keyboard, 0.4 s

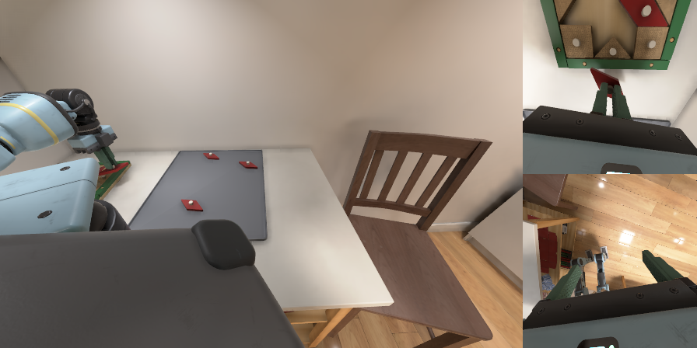R 350 154 -191, 0 100 0, 54 0 -84, 110. L -531 343 511, 1 100 0, 9 0 100, 11. Base. Head 57 37. Camera 430, 0 60 80, 100 0 0

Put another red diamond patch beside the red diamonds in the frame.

L> a88 f2 s35 q14 x11
